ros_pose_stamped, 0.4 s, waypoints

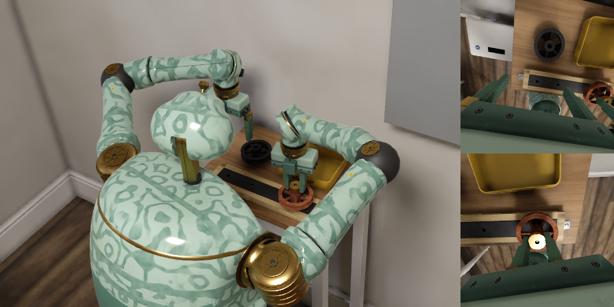R 465 27 84, -1 0 -100, 36 -93 -1, 29. L 476 262 152, 0 -1 -100, 12 -99 1, 110. Base. Camera -486 -813 1294, 50 57 -65, 69 -71 -9
right_pose: {position: {x: 0.4651, y: 0.0271, z: 0.0841}, orientation: {x: -0.983, y: -0.183, z: 0.003, w: 0.002}}
right_gripper: {position: 0.0291}
left_pose: {position: {x: 0.4761, y: 0.2624, z: 0.1516}, orientation: {x: 0.998, y: 0.061, z: -0.001, w: 0.004}}
left_gripper: {position: 0.1100}
base: {forward: 0.0000, left: 0.0000, turn_left: 0.000}

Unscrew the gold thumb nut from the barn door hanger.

right_pose: {position: {x: 0.4651, y: 0.0271, z: 0.0841}, orientation: {x: -0.984, y: -0.180, z: 0.003, w: 0.002}}
right_gripper: {position: 0.0421}
left_pose: {position: {x: 0.4769, y: 0.2611, z: 0.1511}, orientation: {x: 0.998, y: 0.062, z: -0.005, w: 0.005}}
base: {forward: -0.0001, left: -0.0001, turn_left: 0.000}
